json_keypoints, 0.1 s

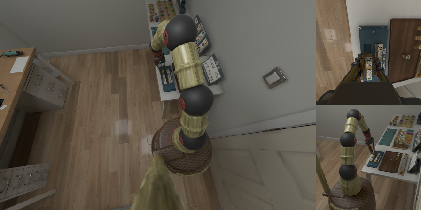R 660 -30 74, -2 -23 -97, -11 -97 23, 21. Base. Camera 34 178 869, 35 -9 -93, -25 -97 0
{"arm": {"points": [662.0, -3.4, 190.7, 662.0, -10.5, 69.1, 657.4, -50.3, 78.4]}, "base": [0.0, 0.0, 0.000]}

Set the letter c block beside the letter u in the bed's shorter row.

{"arm": {"points": [662.2, -4.0, 188.8, 661.7, -15.7, 68.3, 658.2, -46.3, 75.5]}, "base": [0.1, 0.0, 0.000]}
